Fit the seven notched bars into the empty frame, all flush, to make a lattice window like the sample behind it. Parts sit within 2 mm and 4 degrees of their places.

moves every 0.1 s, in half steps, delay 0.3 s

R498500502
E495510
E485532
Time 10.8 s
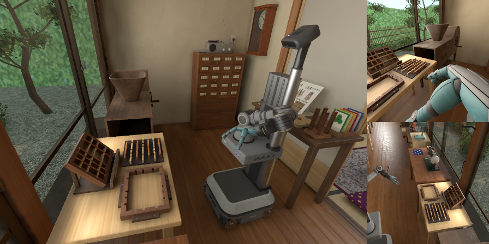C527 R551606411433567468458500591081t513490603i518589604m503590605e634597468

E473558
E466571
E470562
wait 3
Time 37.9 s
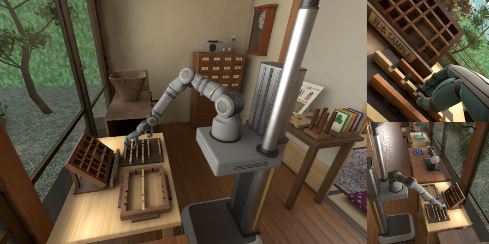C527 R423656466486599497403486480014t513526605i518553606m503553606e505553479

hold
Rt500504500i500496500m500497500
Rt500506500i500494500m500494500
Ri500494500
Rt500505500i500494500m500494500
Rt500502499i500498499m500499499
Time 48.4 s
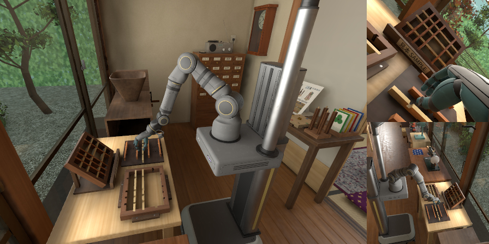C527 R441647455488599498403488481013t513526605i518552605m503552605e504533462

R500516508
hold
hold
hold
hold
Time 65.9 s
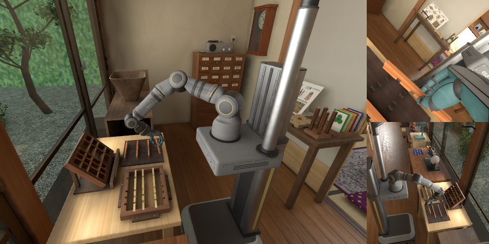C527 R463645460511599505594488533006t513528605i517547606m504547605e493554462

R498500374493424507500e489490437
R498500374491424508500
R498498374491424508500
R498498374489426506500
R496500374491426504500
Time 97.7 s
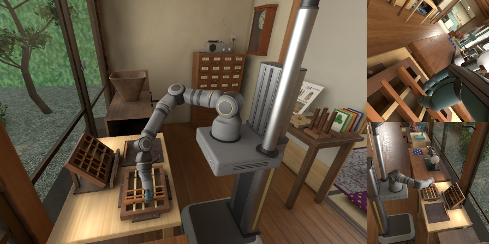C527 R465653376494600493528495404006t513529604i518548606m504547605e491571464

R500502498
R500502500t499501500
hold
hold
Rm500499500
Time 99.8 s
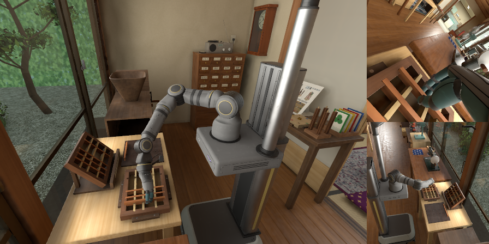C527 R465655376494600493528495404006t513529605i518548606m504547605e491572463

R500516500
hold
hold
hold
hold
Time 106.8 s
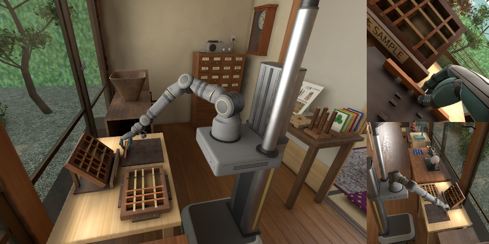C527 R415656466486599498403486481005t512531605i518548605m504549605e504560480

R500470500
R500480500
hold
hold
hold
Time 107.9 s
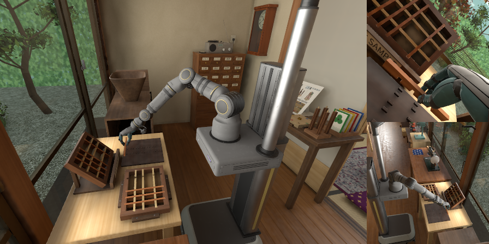C527 R416648465486599498403486481005t512531605i518548605m504549605e505553479

R563492418503580495500
R563494420503582495500
R563494420501582496500e513482326
R560496416501582496500e519494374
R564500413499582496500e515500423
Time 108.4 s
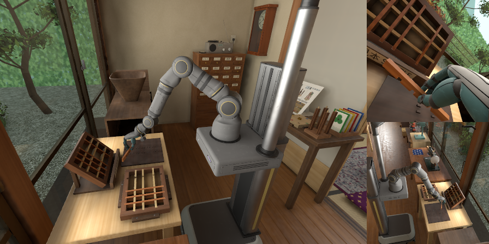C527 R428645447490599503405489528005t512531605i518548605m504549605e497532436

R569504408499584494500
R573506407496586493500
R572508405494586493500
R568514412494574493500
R558522423497554495500
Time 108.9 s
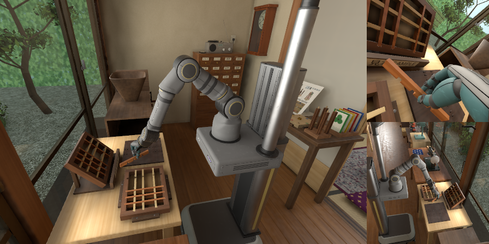C527 R443645429494600507440491580005t512531605i518548605m504549605e500532417

R542528444497532496500
R524530468
R510524488
hold
hold
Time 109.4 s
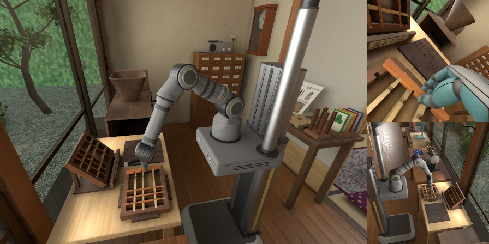C527 R456649412500600506481495598005t512531605i518548605m504549605e497539411

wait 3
R498500502
hold
hold
R496498501
R496498499498500500500
R496500499
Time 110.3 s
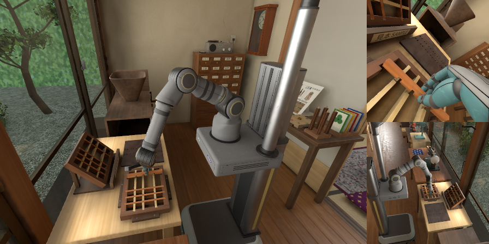C527 R456651411501600505481495598005t512531605i518548605m504549605e497540411

R498502498
R498504500500500498500
R498506500
R498506500
R498508500
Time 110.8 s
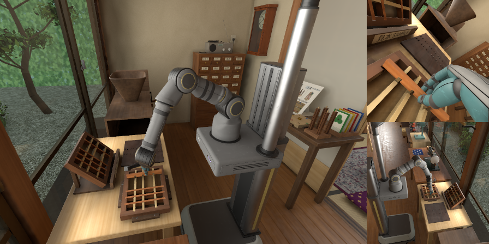C527 R456651411500600504481496598005t512531605i518548605m504549605e497540411

R500506502499500504500
R500506502
R502502502499500504500
R500502502
hold
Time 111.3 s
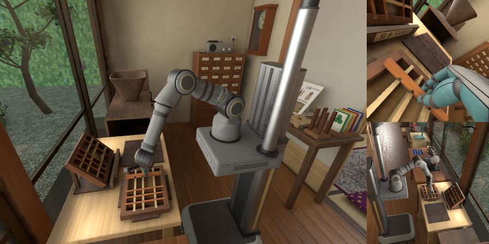C527 R455653411500600504481496598005t512531605i518548605m504549605e496541411

hold
hold
R500500500
hold
R500502502
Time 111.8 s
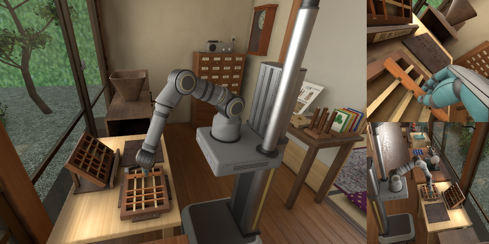C527 R455653411499600504482496598005t512531605i518548605m504549605e496541410

R500502502
R500502502
hold
hold
R500500502
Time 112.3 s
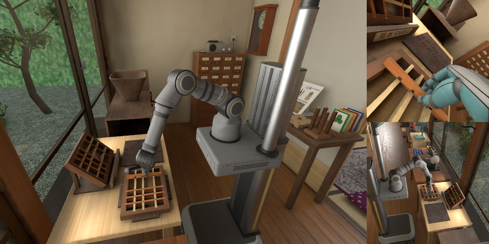C527 R456654411499600504482496598005t512531605i518548605m504549605e496542410

hold
R500502500
R500502500
hold
hold
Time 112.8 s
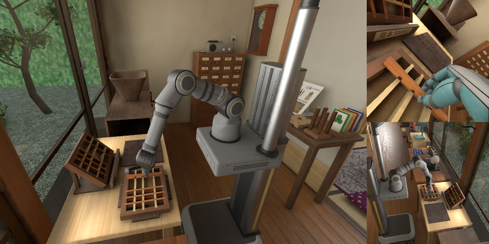C527 R456654411499600504482496598005t512531605i518548605m504549605e496542410

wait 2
R498504500
R498510500
R498516502
R500516502
R500514502
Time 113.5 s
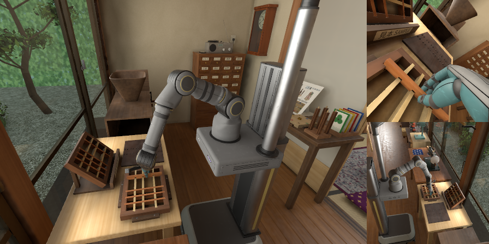C527 R456654411499600504482496598005t512531605i518548605m504549605e496542410

R500510500
hold
hold
hold
R500500502
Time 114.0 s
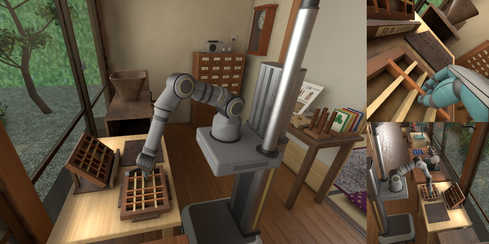C527 R456658411499600504482496598005t512530605i518548605m504549605e495545409

Rt500501500i500499500
R500498502t500499500i500501500m500501500
Rt500498500i500502500m500502500
Rt500498500i500503500m500503500
Rt500497500i500503500m500503500
R498498500t500493500i500506500m500506500
Rt500489499i500510500m500510500
Rt501486499i500514500m500515500
Rm500510500
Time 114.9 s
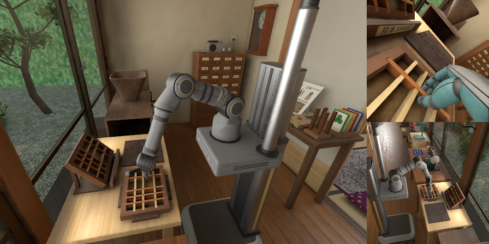C527 R456658411499600504482496598011t512528605i518551606m503552605e495545409

hold
Rt500497500
hold
hold
hold
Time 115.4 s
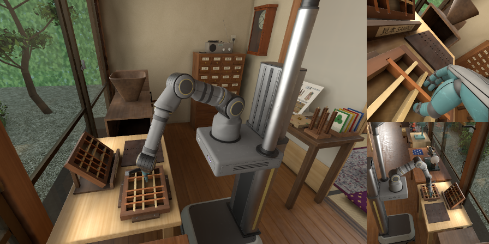C527 R455657411499600504482496598040t513513604i518566606m503566605e495545410

hold
R500496502
R500488502
R498474502
R495446507500496500500
R491422518500490500500
R480414541504474501500
R469422566509456502500
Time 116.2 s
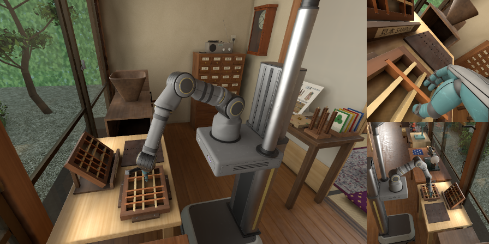C527 R455655411499600504481496598041t513513604i518566606m503566605e496541411

R458440582516444507500
R454456591520440510500
R454472591526440515500
R457482590529442521500
R461490586530446526500
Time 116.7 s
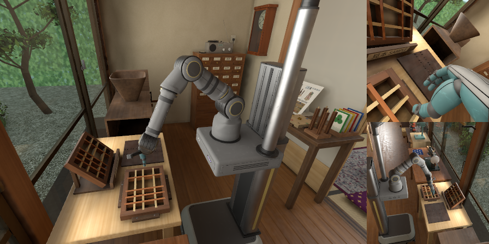C527 R449638423494599509455489589041t513513604i518566606m503566605e504528418

R464494581531448532500
R464496575530450537500
R466496570529452541500
R469496568526454546500
R471498567522456548500
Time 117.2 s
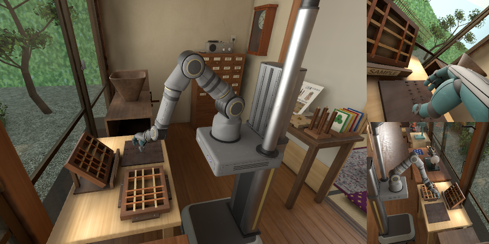C527 R440635442473594523429465561041t513513604i518566606m503566605e503528418

R469500568518460547500
R469500568515466544500
R473498557510476531500
R480496543506486517500
R488496523
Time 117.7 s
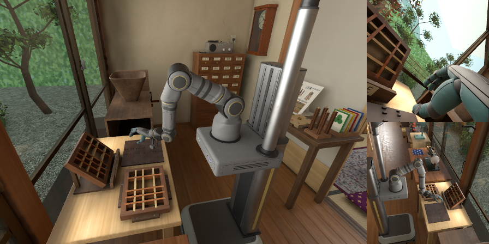C527 R431633459433570523434429523041t513513604i518566606m503566605e490546425

hold
hold
hold
hold
hold
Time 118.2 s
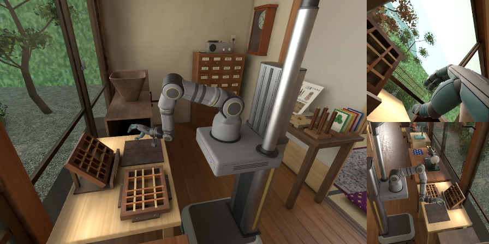C527 R427633466424562519440421515041t513513604i518566606m503566605e487551429

hold
hold
hold
hold
hold
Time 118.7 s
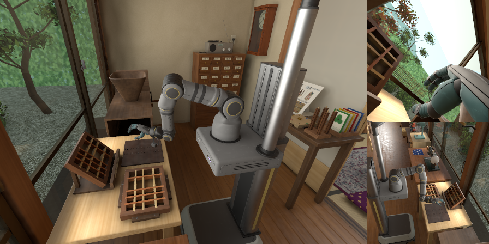C527 R427633466424562520440422515041t513513604i518566606m503566605e487551429

hold
hold
hold
hold
hold
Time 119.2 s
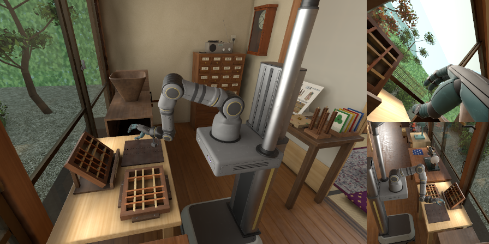C527 R427633466424562520440422515041t513513604i518566606m503566605e487551429

done
